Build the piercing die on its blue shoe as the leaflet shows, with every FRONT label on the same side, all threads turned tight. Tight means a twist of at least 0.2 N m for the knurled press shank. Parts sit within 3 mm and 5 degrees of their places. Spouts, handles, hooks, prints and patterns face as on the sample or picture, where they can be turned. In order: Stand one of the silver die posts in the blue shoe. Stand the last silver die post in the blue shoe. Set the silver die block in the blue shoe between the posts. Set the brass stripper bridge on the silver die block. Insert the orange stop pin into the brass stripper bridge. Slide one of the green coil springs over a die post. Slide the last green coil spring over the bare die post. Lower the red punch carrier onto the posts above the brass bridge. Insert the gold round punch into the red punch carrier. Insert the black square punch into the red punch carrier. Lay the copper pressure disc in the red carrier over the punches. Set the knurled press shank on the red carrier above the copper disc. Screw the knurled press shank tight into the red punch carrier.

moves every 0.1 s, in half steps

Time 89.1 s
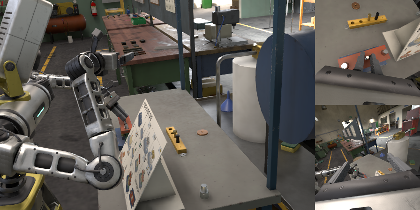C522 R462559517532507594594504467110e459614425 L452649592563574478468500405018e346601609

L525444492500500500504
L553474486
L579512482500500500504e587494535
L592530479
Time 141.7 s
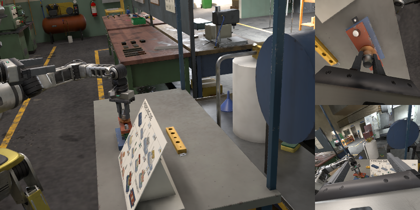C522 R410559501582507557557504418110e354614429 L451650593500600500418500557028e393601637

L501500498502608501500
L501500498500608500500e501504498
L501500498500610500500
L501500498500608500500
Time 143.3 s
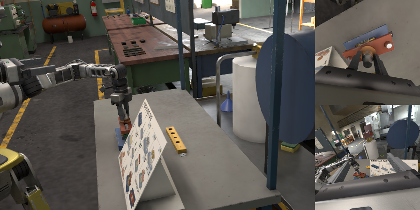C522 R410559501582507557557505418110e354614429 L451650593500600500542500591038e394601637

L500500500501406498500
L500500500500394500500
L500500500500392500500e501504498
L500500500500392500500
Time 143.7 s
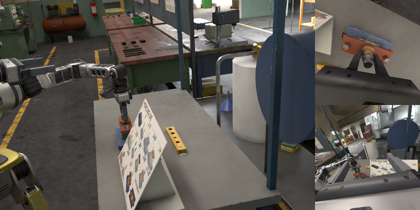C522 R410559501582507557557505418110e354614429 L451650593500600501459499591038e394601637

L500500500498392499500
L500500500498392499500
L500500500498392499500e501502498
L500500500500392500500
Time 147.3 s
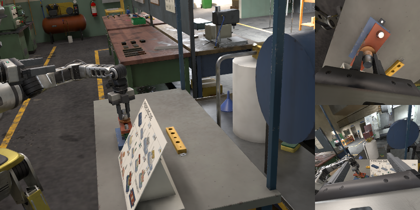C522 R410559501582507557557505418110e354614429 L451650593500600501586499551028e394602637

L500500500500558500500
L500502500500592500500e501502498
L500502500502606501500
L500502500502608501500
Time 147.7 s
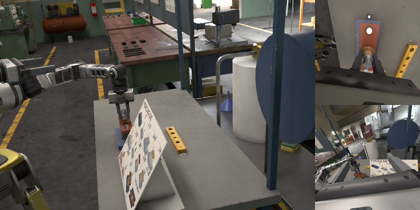C522 R410559501582507557557504418110e354614429 L451650593501600500600499494028e393601637

L500502500502608501500e501502498
L500502500502608501500
L500502500502608501500
L500502500502610501500
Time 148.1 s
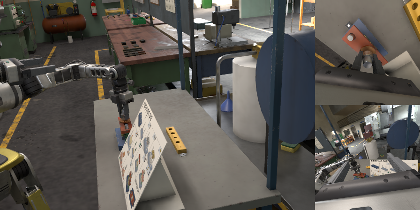C522 R410559501582507557557504418110e354614429 L451650593501600500571499430028e393601637

L500502500503610503500e504500498
L500502500503608503500
L500502500502608501500
L500502500503608500500
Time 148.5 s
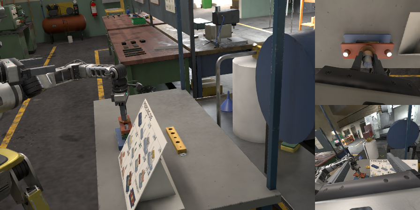C522 R410559501582507557557504418110e354614429 L450650593500600500497500400028e393601637

L500502500503608500500e501502498
L500502500503608500500
L500502500503608500500
L500502500503608500500
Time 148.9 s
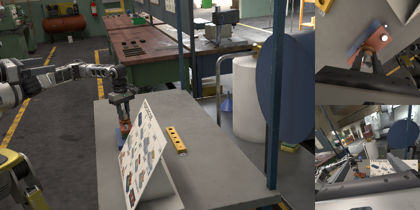C522 R410559501582507557557504418110e354614429 L450650593500600500419500442028e393601637

L500502500503608500500e505500497
L500502500503608500500
L502502501503608500500
L500502500503608500500e501504498
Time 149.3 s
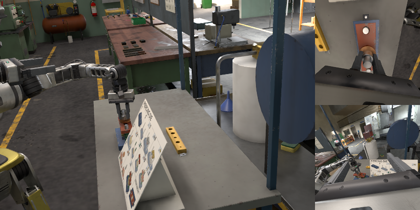C522 R410559501582507557557504418110e354614429 L450650593500600500402500520028e393601637

L500502500503608500500
L502502501503610500500
L500502500502610501500
L500502500502608501500
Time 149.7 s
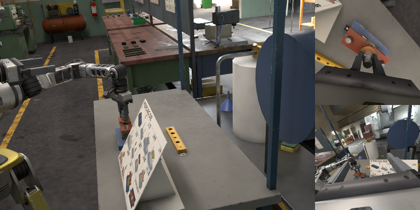C522 R410559501582507557557504418110e354614429 L450650593500600500440500580028e393601637

L500502500501608498500e497504500
L500500500500608500500
L502502501500608500500
L500500500500590500500
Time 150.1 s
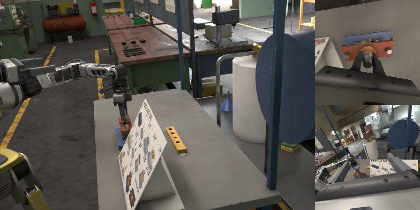C522 R410559501582507557557505418110e354614429 L450650593500600500527500596028e394600637

L500500500501548498500
L500500500500514500500
L500500500500502500500
hold
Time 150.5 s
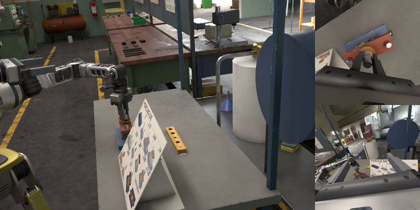C522 R410559501582507557557505418110e354614429 L450650593500600501547500588028e393600637

L500500500500500500510
hold
hold
hold
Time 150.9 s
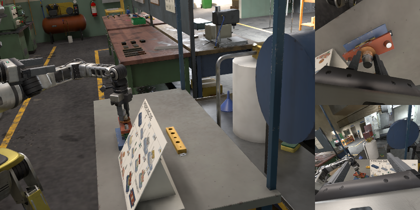C522 R410559501582507557557504418110e354614429 L450650593500600501547500588038e394600637

L500500500501482498500e501506498
L500500500501442498500
L502500501498408499500
L500500500498394499500e501502498
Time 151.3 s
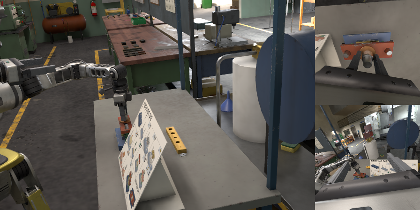C522 R410559501582507557557505418110e354614429 L451650593500600501499499600038e393600637

L500500500500392500500
L500500500500392500500
L500500500498392499500e497504500
L500500500498392499500
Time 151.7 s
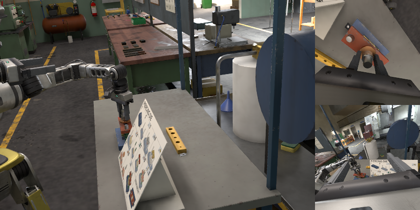C522 R410559501582507557557505418110e354614429 L450650593500600500427500568038e393601637

L500500500500392500500
L500502500500392500500
L501500498501392498500e501506498
L500500500501392498500
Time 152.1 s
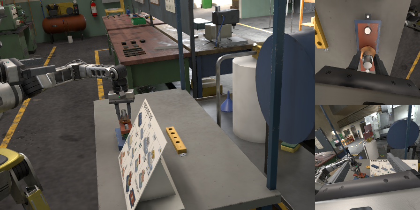C522 R410559501582507557557505418110e354614429 L450650593500600501400500503038e394601637

L500500500498392499500
L500500500498392499500
L500500500500392500500
L500500500500392500500e501504498
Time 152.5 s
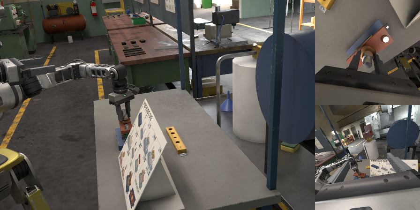C522 R410559501582507557557505418110e354614429 L450650593500600501437500422038e394601637

L500500500500392500500
L500500500501392498500
L500500500501392498500
L500500500498392499500e501504498
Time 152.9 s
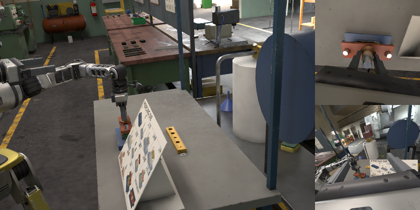C522 R410559501582507557557504418110e354614429 L451650593500600501514501401038e394601637

L500500500498392499500
L500500500500392500500
L500500500500392500500e501502498
L500500500500392500500
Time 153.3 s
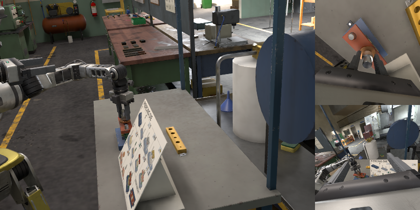C522 R410559501582507557557505418110e354614429 L451650593500600500582500442038e394601637

L500500500501392498500
L500500500501392498500
L500500500498392499500e497506500
L500500500498392499500
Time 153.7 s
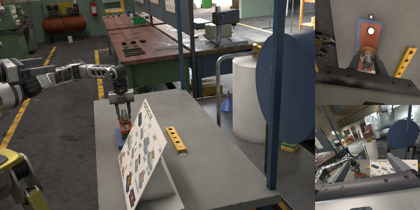C522 R410559501582507557557505418110e354614429 L450650593500600500598499520038e393601637

L500500500500408500500
L500500500500450500500
L500500500
hold
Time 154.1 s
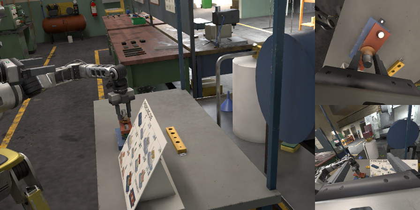C522 R410559501582507557557504418110e354614429 L451650593501600501586499550038e393601637

hold
L500500500500500500462
hold
hold
hold
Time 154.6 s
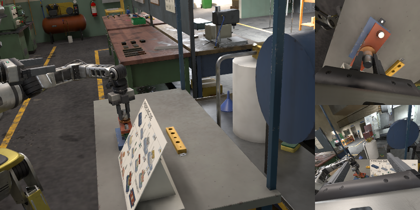C522 R410559501582507557557505418110e354614429 L450650593501600501586499550028e393601637

L500500500500518500500
L500500500502560501500e500504500
L500500500502594501500
L500500500502604501500
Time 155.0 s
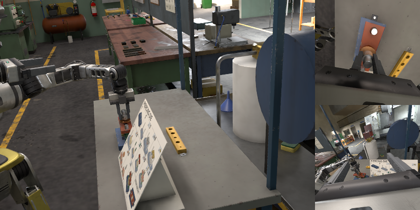C522 R410559501582507557557504418110e354614429 L450650593501600500599499513028e393602637

L500500500502606501500
L500500500502608501500e500502500
L500500500502610501500
L500500500502608501500
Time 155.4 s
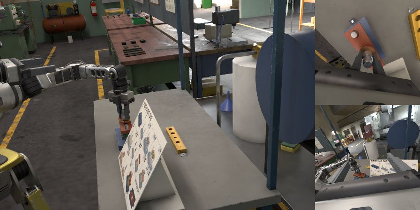C522 R410559501582507557557504418110e354614429 L450650593501600500577499437028e393602637

L500500500502608501500
L500500500502608501500e505500497
L500500500503608500500
L500500500503608500500
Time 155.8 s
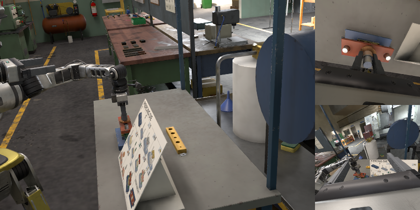C522 R410559501582507557557504418110e354614429 L450651593500600499517499401028e393601637

L502500501504608501500e505500497
L500500500503608500500
L500500500503608500500
L500500500503608500500
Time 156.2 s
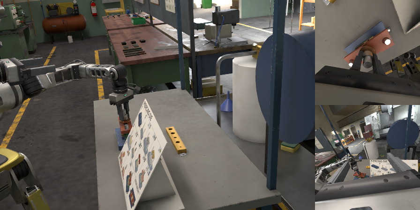C522 R410559501582507557557504418110e354614429 L450651593500600500432500427028e393601637

L500500500503608500500e500502500
L501500498503610500500
L501500498503608500500
L500500500502608501500
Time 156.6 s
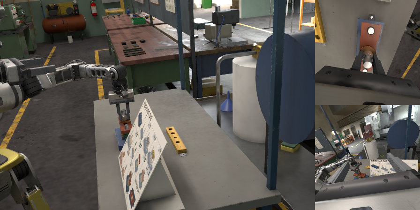C522 R410559501582507557557504418110e354614429 L450651593500600500401500490028e393601637

L500500500502608501500e501504498
L500500500503608500500
L500500500501608498500
L500500500502608501500
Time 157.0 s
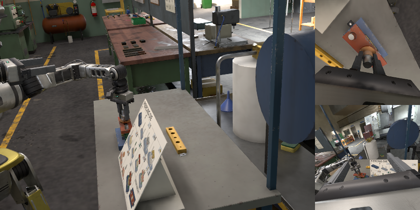C522 R410559501582507557557504418110e354614429 L450651593500600500424500565028e393601637

L500500500502608501500
L500500500500608500500e501504498
L500500500502608501500
L500500500502608501500
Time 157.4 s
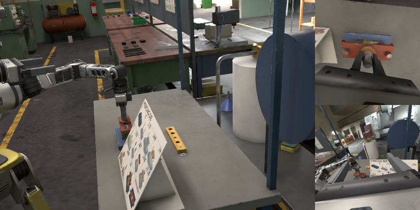C522 R410559501582507557557504418110e354614429 L451651593500600500506500600028e393601637

L500500500500592500500
L500500500500550500500
hold
hold
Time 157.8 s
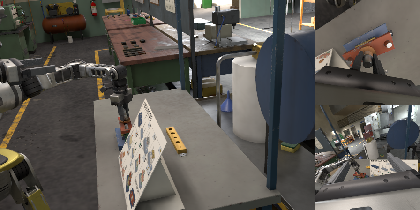C522 R410559501582507557557505418110e354614429 L450651593500600500547500588028e393600637

L500500500501500498510
hold
hold
hold
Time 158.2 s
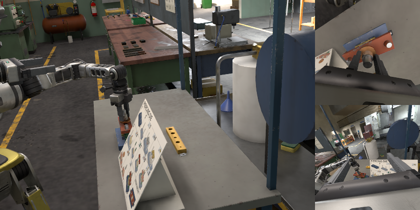C522 R410559501582507557557505418110e354614429 L451651593501600500547499588038e393600637

L500500500502496501500
L500500500500462500500e501504498
L500500500500420500500
L500500500500398500500
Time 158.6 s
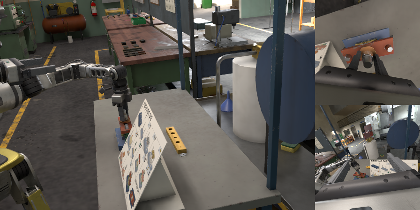C522 R410559501582507557557505418110e354614429 L450651593500600501519499598038e394601637

L500500500498394499500e501502498
L500500500498392499500
L500500500498392499500
L500500500500392500500e501502498
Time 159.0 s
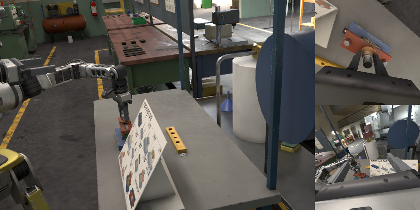C522 R410559501582507557557504418110e354614429 L451651593500600500442500581038e393600637

L500500500500392500500
L502500501501392498500
L500500500500392500500e501504498
L500500500498392499500
